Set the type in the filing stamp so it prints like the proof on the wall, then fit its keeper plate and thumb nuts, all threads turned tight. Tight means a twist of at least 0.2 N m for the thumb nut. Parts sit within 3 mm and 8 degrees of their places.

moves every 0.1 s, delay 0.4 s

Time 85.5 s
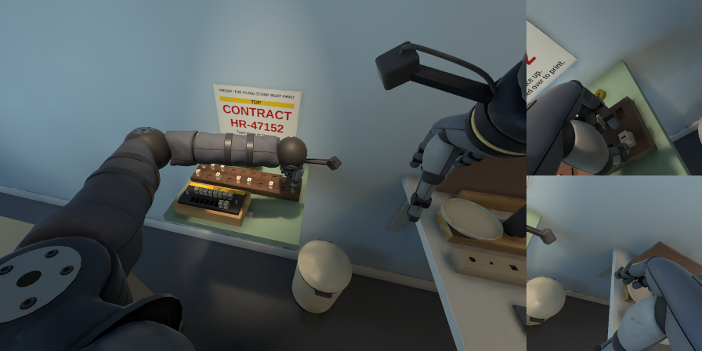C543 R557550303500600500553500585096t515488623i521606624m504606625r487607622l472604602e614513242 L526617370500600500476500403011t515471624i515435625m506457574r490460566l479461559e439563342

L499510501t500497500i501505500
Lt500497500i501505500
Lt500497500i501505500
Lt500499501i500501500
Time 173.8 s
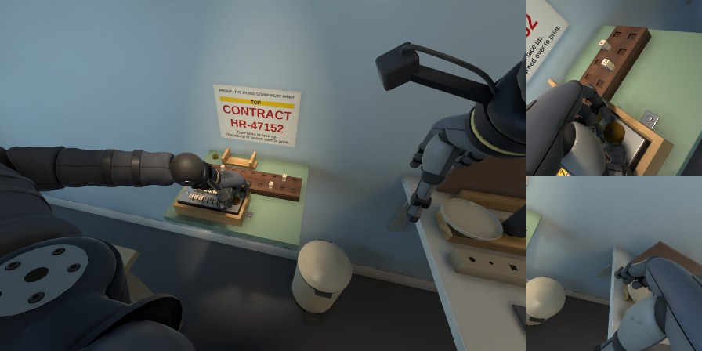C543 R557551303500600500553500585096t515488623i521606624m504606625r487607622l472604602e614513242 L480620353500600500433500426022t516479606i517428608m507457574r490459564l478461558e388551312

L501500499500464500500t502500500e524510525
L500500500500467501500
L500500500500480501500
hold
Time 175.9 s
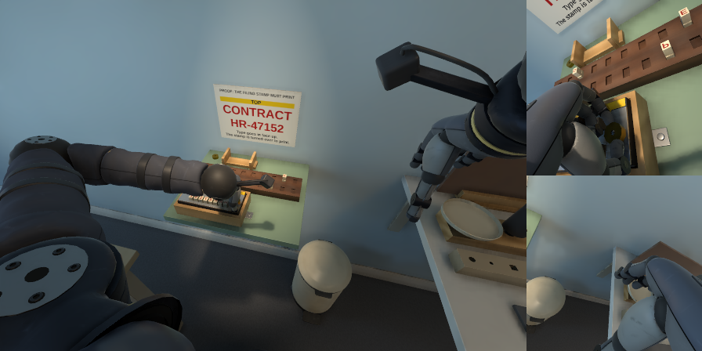C543 R557551303500600500553500585096t515488623i521606624m504606625r487607622l472604602e614513242 L480620352500600500507500400010t518471607i518437608m507457571r490459563l479461557e402557326

L500501500500510500500m500500497r500499497l500500498
L499501500500520500500
L499501500500522500500i506525482m500500497r500499498l500500498
L500501501500520500500
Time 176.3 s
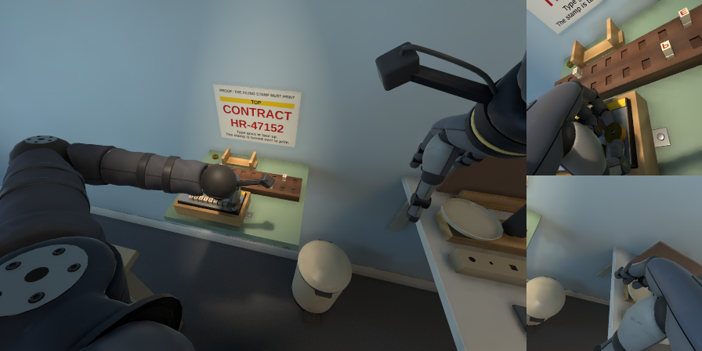C543 R557551303500600500553500585096t515488623i521606624m504606625r487607622l472604602e614513242 L480620352500600500507500400009t517471607i518437609m507457567r490459560l479460554e402557326

L501501501500513500500
Lm500498499r499499499l500499499
hold
hold
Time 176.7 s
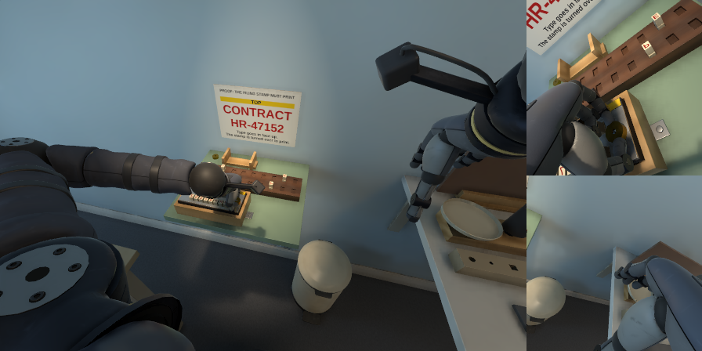C543 R557550303500600500553500585096t515488623i521606624m504606625r487607622l472604602e614513242 L480620353500600500481500402009t521471607i518437609m507457564r490458557l479460552e397555321

L501501500500509499500
L501501500500516499500
L500501500500518500500
L501501500500516500500t497475485
L501501500500510500500
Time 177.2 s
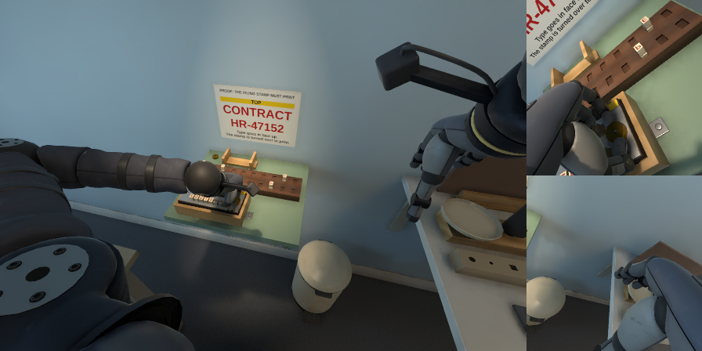C543 R557550303500600500553500585096t515488623i521606624m504606625r487607622l472604602e614513242 L480620353500600500474500403010t522471607i518437609m507455563r490458556l478459551e394554319

hold
hold
L501501500500508499500
L501501500500514499500t495475485
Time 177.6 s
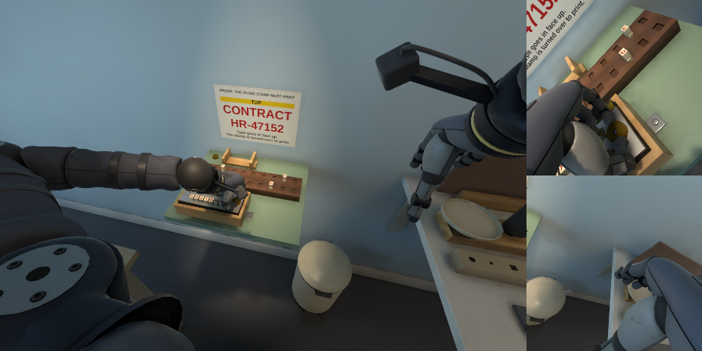C543 R557550303500600500553500585096t515488623i521606624m504606625r487607622l472604602e614513242 L480620353500600500453500412010t524471607i517437609m507455563r490458556l478459551e391553315

L501501501501515500500
L501501501501513500500
L501501500500508500500
Lt493476485i506526481
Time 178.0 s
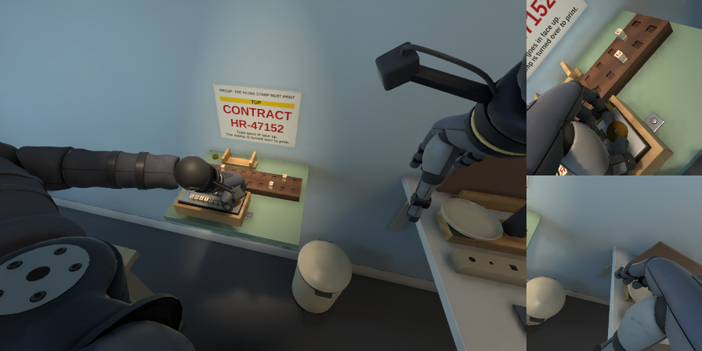C543 R557551303500600500553500585096t515488623i521606624m504606625r487607622l472604602e614513242 L480620353500600500447500415010t524471607i517437609m507455563r490458556l478459551e390552314

hold
hold
L500501500500495500500t497487494i503515492
L500501500500488500500t501500500i500501500
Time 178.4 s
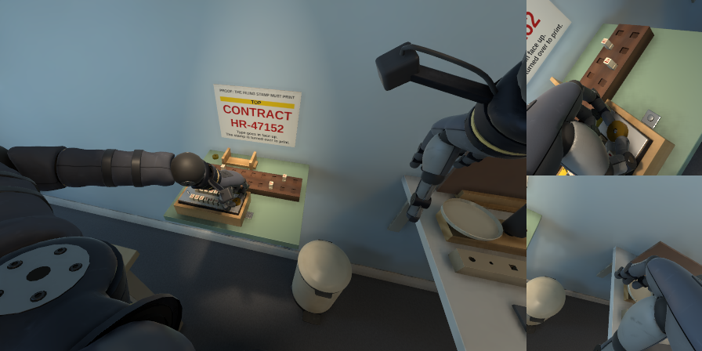C543 R557550303500600500553500585096t515488623i521606624m504606625r487607622l472604602e614513242 L480620353500600500434500425010t524471607i517437609m507455563r490458556l478459551e389551312

L501501501500486500500t501502500i500499500
L500498501500486500500t501503500i499497500
L501489500502491502500t500504501i500495500
L501482501503497505500t498508501i499491499m500501503r500501502l500501501
